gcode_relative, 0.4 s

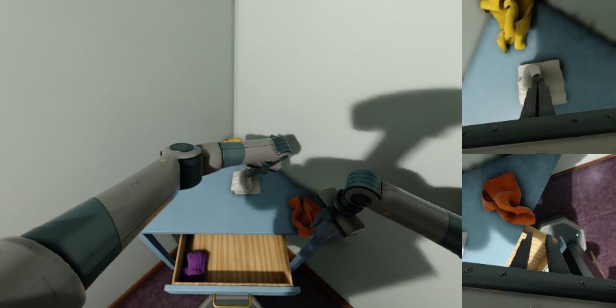R 376 -293 932, -2 8 -100, -95 -32 -1, 29. L 654 -91 861, 24 29 -93, -2 -95 -30, 2. Base. Head 0 49. Camera 133 -4 1597, 66 0 -75, 0 -100 0

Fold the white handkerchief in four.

T1 G91 G1 X-0.3 Y-0.3 Z-0.1
T2 G91 G1 X-0.7 Y-10.6 Z-22.4 A1.8 B-1.4 C-0.4 S0.0
